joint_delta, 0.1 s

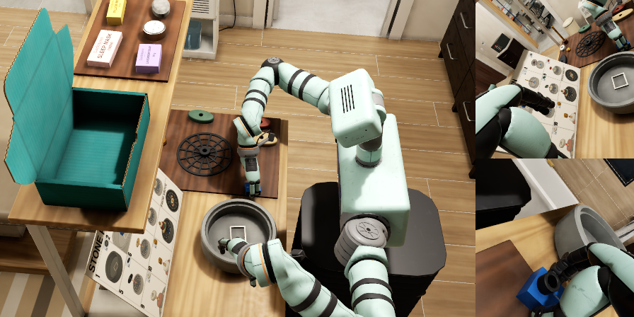R joints 72 60 -57 129 116 -71 -2, 357 -63 28, 0 0 -100, -18 98 0, 33, tips 13 15 104, 20 60 106, 5 61 105. L joints 112 114 -64 107 165 -102 11, 380 352 311, 0 0 -100, -65 76 0, 81, tips 13 10 103, 18 -89 104, 3 -90 105. Torso joints 189. Base. Camera 389 893 1345, 1 -63 -78, -100 -7 4

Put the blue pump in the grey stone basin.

R508502503500510497503484t501513498i499494498m500496499 B500500500
